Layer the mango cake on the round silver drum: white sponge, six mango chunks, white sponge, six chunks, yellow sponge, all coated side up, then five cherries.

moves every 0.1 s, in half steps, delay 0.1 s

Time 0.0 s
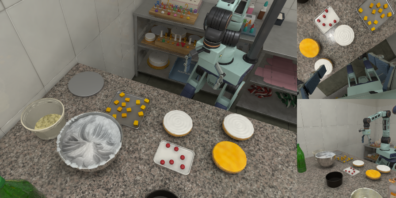C549 R564657414500600500427500568138e609567487

hold
B501498502
B502494506
B504489512
B506484519
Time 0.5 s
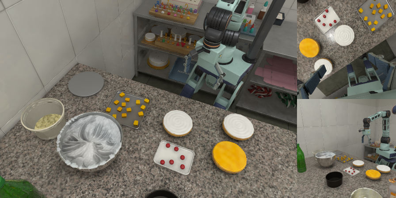C549 R564657414500600500426500567138e608567487

B509478525
B511474529
B512470533
B513468536
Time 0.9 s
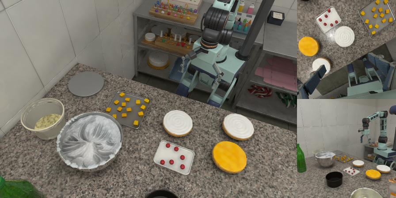C549 R561657413500600500421500561138e601567489

B514467538
B514466539
B514465540
B514466538
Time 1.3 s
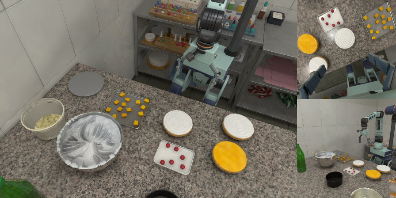C549 R557657412500600500414500552138e588567493

B513468536
B512470534
B511473530
B509478525
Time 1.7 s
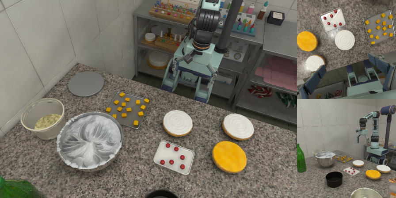C549 R553657411500600500409500542138e575567494

B507483519
B504488514
B502494508
hold
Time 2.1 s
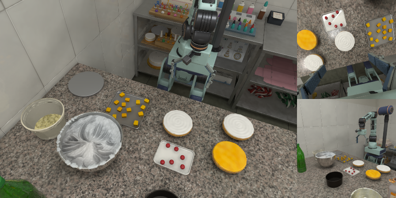C549 R552657410500600500407500537138e568567494

hold
hold
hold
hold
hold
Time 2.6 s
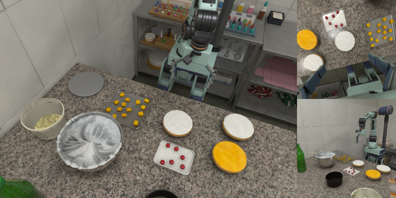C549 R552657410500600500407500537138e567567494

R502506500500498504460
R506512502501496510460
R512522501499492516460
R514530501499488524460
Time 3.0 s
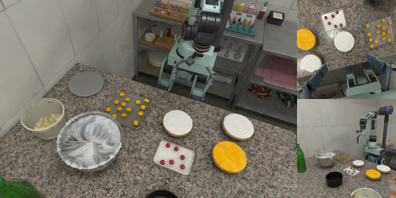C549 R553659410495600500406495535124e568567494

R518536503498484530460
R522540503498482532460
R522542505498482534460
R520542503498482534466
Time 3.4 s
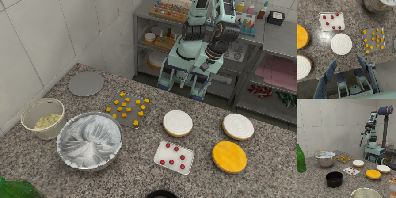C549 R557667411473596496406474523067e570567495

R520542503500482532500
R522544503500482532500
R522542503498482534500
R520542505498482534500
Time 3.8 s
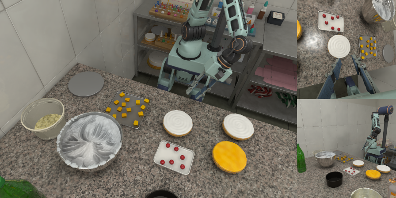C549 R561676411450586490414451511040e574569490

R520542505500482534500
R520542503500482534500
R522542503498482532500
R522542503498482532500
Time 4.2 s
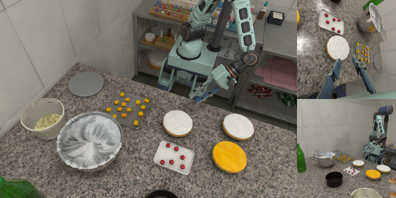C549 R566686412431570481429430501040e583573479

R522542503500482534500
R522542503500482534500
R522540503498482532500
R522542503498482532500
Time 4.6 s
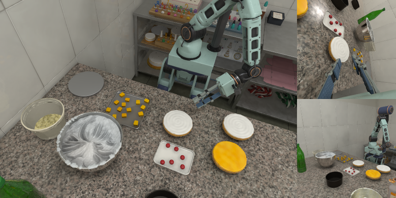C549 R571695413419550470450414494040e598582467

R520542503500484532500
R518544501500484530500
R512544499499488524500
R506540500499492516500
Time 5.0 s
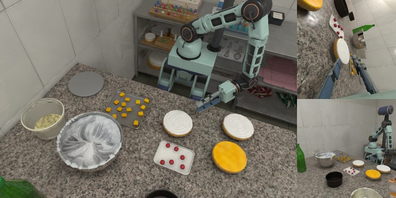C549 R575705413414530459472404490040e615598458

R500534498500494508500
R496524498
R496512500500500500500
R500502500
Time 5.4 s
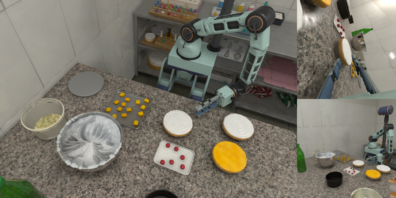C549 R575711413413524457478403489040e622608454

hold
hold
R494506496
R485516491
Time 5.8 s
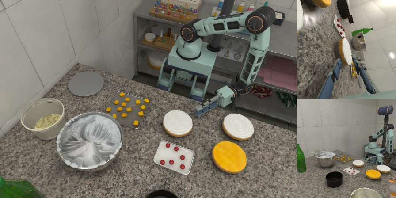C549 R575711413413524457478403489040e622609454

R475524485
R467530482
R465524482
R463514482
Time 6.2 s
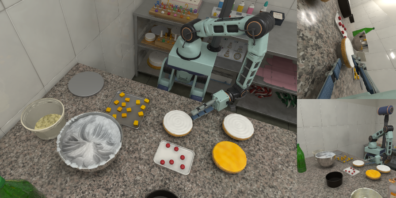C549 R569717409413524457478403489040e622613451

R467506484
R469502486
R475500487
R484498493
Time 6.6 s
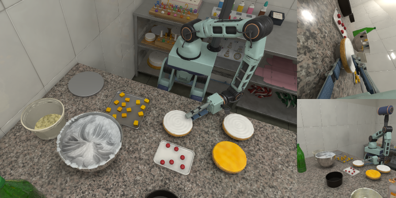C549 R562718406413524457478403489040e620614448

R492498496
hold
hold
R500500500500500500476
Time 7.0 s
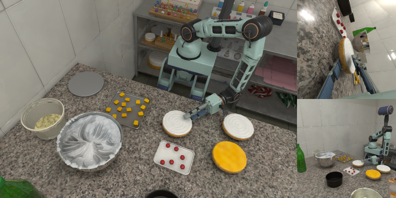C549 R561718405413524457478403489040e619614447

hold
hold
hold
hold
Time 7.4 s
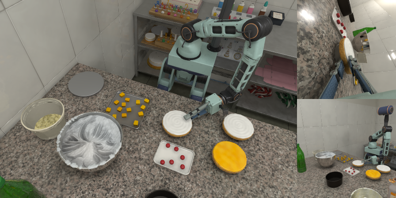C549 R561718405413524457478403489017e619614447

hold
hold
R500490500502500498500
R498478498504500494500
R494462496505500488500
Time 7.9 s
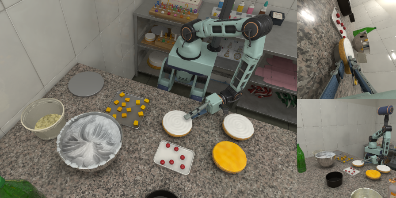C549 R561716405414526457477403488017e618613447

R488450495509500483500
R481444491509500481500
R475446489509500481500
R471450486509500481500
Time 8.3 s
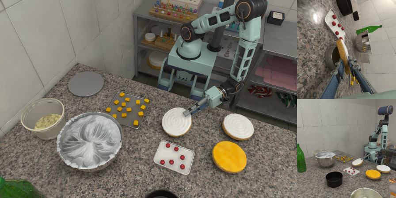C549 R557705403418539459465408482017e607596454

R469450484509500481500
R469448484509500483500
R471444486507500486500
R479442489505500490500
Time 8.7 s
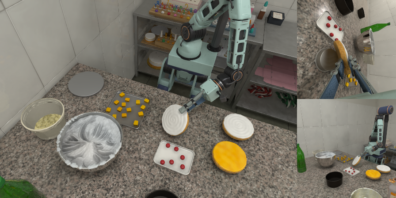C549 R551694400424553462453415476017e591581465

R490440493504500494500
R496448496
R500464500500502500500
R502482500
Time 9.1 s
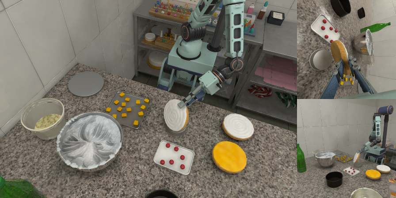C549 R548682399427558463449418474017e583574476

hold
R500500500
hold
hold
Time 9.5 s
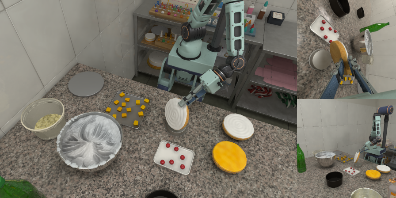C549 R548681399427558464449418474017e582573477

hold
hold
R490500505500502500500
R479500511500504500500
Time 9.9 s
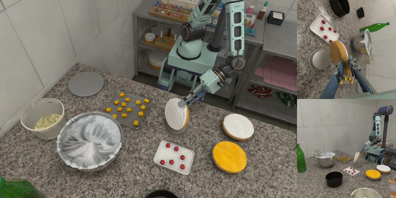C549 R548681399427557464449418474017e582573477

R463500522500510500500
R448500531500514500500
R428502540500518500500
R413502549500522500500
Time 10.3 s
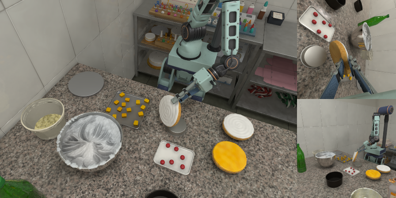C549 R539681404424558470446418478017e580573478

R407502554500524500500
R405500554500526502500
R403502556500526502500
R403502554500526500500
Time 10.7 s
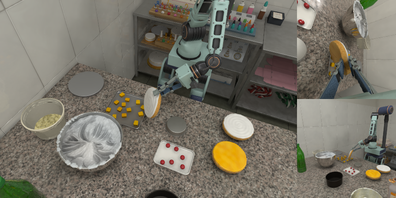C549 R518682415420558485444418489017e575572479

R403502554500526500500
R405502554500526502500
R405500556500526502500
R403500556500526500500
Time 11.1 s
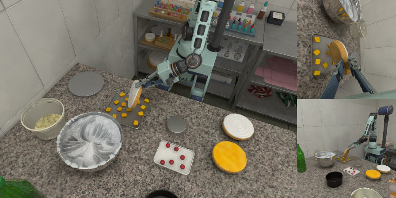C549 R496683427418558501442418500017e570572477

R403502556500526500500
R403502554500524502500
R403502554500524502500
R403502556500524502500
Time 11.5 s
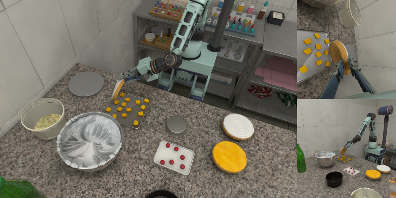C549 R474683439420558517443418511017e564574473

R405500554500526502500
R405500554498526502500
R405502554498524500500
R403502556500524500500
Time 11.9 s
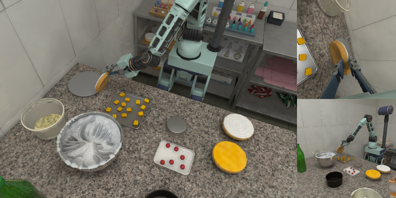C549 R453684451425558532447418522017e555579466

R403502554500524502500
R405502552500524502500
R405502554500524502500
R409502552500524502500
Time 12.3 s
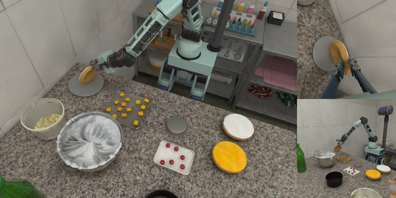C549 R431684463432558546452418532017e541586460

R419502545500518500500
R428502538500514500500
R444504531500510502500
R459504523500506502500
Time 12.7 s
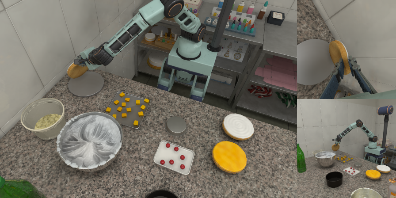C549 R414685473440558555457418539017e526595459

R477500511
R488500507
R496500500
hold
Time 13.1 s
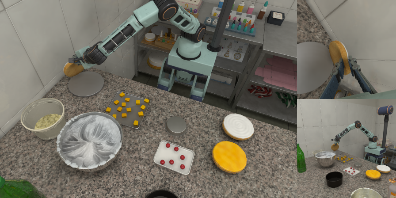C549 R409686476441558556458418539017e521599459

hold
hold
hold
hold
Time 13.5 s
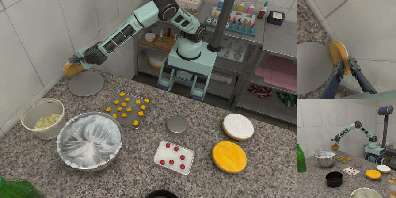C549 R409686476441558556458418539017e521599459

hold
hold
hold
R500506502
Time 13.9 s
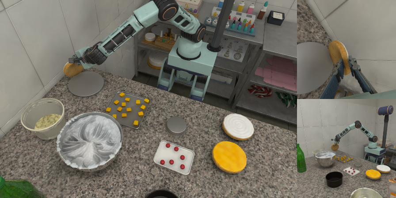C549 R409686475440558556458418539017e521599459

R502512502
R506520500502500502500
R512524495
R521526483504500506500
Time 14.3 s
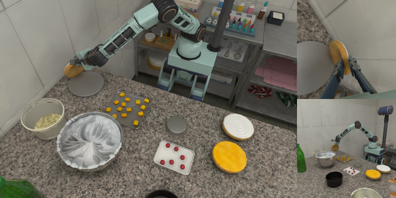C549 R410689476440557557458418539017e521600458

R530524474506500508500
R536526466508500507500
R534526466508500507500
R534534468508500507500
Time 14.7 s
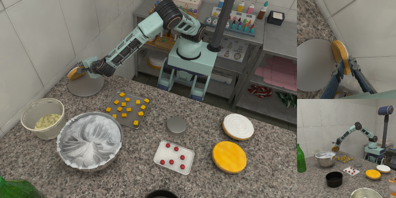C549 R416695470437551559463414535017e525604451

R532538470508500507500
R528542474508500507500
R525544476506500508500
R523546479506500508500
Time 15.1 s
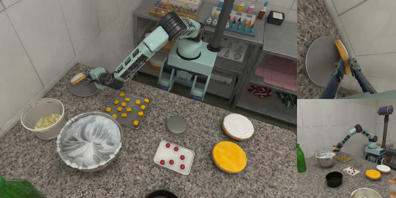C549 R423704463434543562468410529017e529612441

R519544481506500508500
R515540485506500508500
R513534487506500506500
R509524491504500504500
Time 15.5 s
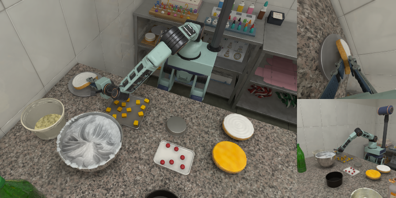C549 R427713459432536564473407525017e532623434

R508516496
R504508498
R500504498500500500500
hold
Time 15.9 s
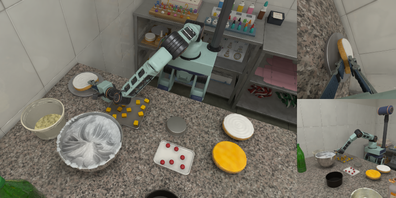C549 R428716459432534564475406523017e533627432

hold
R500498500500500500513
hold
hold
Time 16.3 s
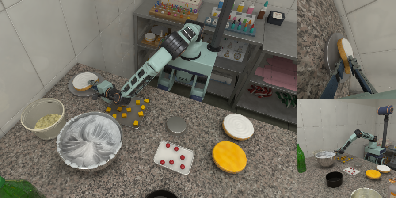C549 R428716458432534565475406523024e533628432

hold
R502500498
R508500494
R513498487
R523494477
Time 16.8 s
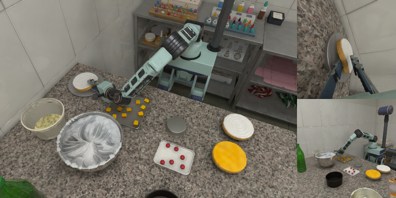C549 R429716458432534565475406523030e533628432

R532488470498500498500
R536476466492500493500
R536470466487498485500
R536476470483496477500
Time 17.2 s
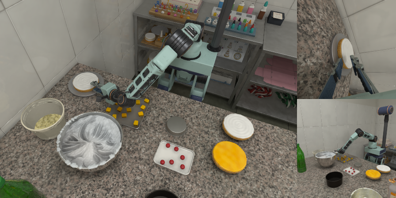C549 R435713452432538563472407526030e537622432

R536488470480496473500
R534496470478494471500
R534500470478492469503
R536500470478494467500
